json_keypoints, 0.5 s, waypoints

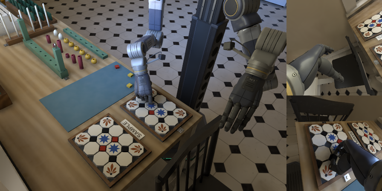R 391 69 13, -27 10 -96, 68 72 -12, 9, tips 18 29 107, 18 62 108, 7 45 63, -10 43 56, -22 42 51. L 422 420 231, 0 0 -100, -98 -19 0, 96, tips 15 12 123, 21 -106 124, 4 -106 125, -13 -107 122, -28 -104 102. Base. Camera 952 539 741, -53 -49 -69, -71 71 4
{"right": {"points": [423.3, 56.7, 128.4, 380.9, 58.2, 15.2, 400.7, 79.1, 11.8], "thumb": [18.1, 29.4, 107.3], "index": [18.4, 61.5, 107.7], "middle": [6.7, 45.3, 63.0], "ring": [-10.2, 43.3, 55.9], "little": [-21.8, 41.6, 51.0]}, "left": {"points": [421.9, 420.4, 350.8, 364.8, 409.0, 230.9, 478.6, 431.6, 230.7], "thumb": [15.1, 12.0, 123.1], "index": [21.1, -105.7, 124.2], "middle": [4.0, -106.2, 125.3], "ring": [-12.5, -106.9, 121.5], "little": [-28.1, -104.4, 102.2]}, "base": [0.0, 0.0, 0.000]}

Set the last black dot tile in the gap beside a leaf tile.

{"right": {"points": [423.5, 56.8, 128.0, 376.8, 53.8, 15.6, 405.0, 83.7, 10.7], "thumb": [17.0, 22.5, 106.3], "index": [15.8, 73.3, 107.1], "middle": [6.7, 45.3, 69.0], "ring": [-10.2, 42.3, 58.9], "little": [-21.8, 40.6, 54.0]}, "left": {"points": [422.1, 420.5, 350.7, 365.0, 409.2, 230.8, 478.8, 431.8, 230.6]}}
